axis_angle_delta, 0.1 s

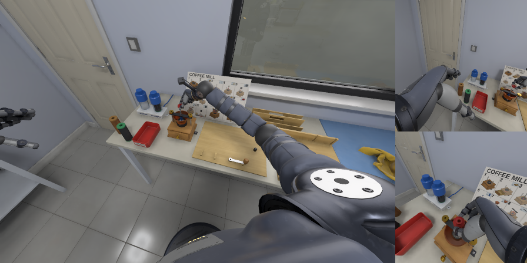R 704 -188 216, 19 51 -84, 94 -35 0, 15, tips 15 25 124, 16 66 126, 7 45 62, -10 43 56, -22 42 51. L 542 297 401, 28 -70 -65, -95 -12 -28, 96, tips 15 12 123, 21 -106 124, 4 -106 125, -13 -107 122, -28 -104 102. Base. Head -24 49. Camera 122 -31 674, 60 -27 -75, -41 -91 0

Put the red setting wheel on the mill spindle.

right position: 0.3 0.3 -0.7; rotation: 0.32 -0.17 0.93 1.2; gripper: 0.0; thumb: 0.2 1.5 -0.4; index: 0.2 -1.6 -0.5; middle: 0.0 0.0 0.0; ring: 0.0 0.0 -0.1; little: 0.1 -0.1 0.1
left position: -0.1 -0.1 0.0
base: 0.0 0.0 0.0
